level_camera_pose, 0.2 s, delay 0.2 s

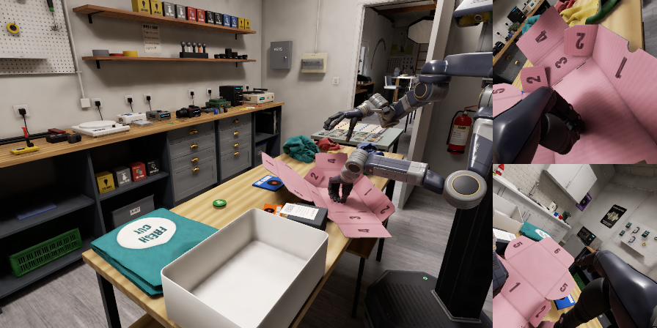R 403 283 1197, -48 86 -16, -83 -50 -24, 96, tips 15 -13 123, 21 106 124, 3 106 125, -13 107 122, -28 104 102. L 389 520 1026, -1 100 1, 6 1 -100, 0, tips 11 -38 120, 22 -43 123, 3 -47 123, -12 -51 122, -27 -53 110. Base. Camera 1336, 0 33 94, 100 1 0
R601571549452586484417450476096t500500500i500500500m500500500r500500500l500500500 L597630506499600501506501400000t500500500i500500500m500500500r500500500l500500500 B500500500

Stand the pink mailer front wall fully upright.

R615576550469595490410468471096 L598633506500600500505500400000t500499500i501494503m498491505
